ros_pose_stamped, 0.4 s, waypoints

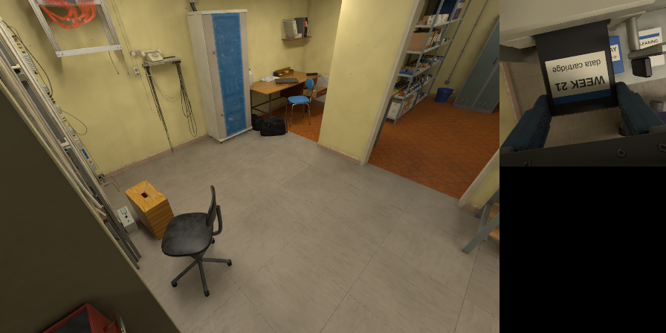R 602 -360 578, 5 -27 -96, -97 -24 2, 79. Base. Camera -1498 -1786 1330, 73 -34 -59, -45 -89 -5
pose: {position: {x: 0.6016, y: -0.3605, z: 0.5782}, orientation: {x: 0.780, y: -0.611, z: 0.103, w: 0.092}}
gripper: {position: 0.0791}
base: {forward: 0.0000, left: 0.0000, turn_left: 0.000}

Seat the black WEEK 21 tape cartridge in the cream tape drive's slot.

pose: {position: {x: 0.6035, y: -0.3705, z: 0.5776}, orientation: {x: 0.780, y: -0.611, z: 0.103, w: 0.093}}
gripper: {position: 0.0694}
base: {forward: -0.0001, left: -0.0001, turn_left: -0.001}
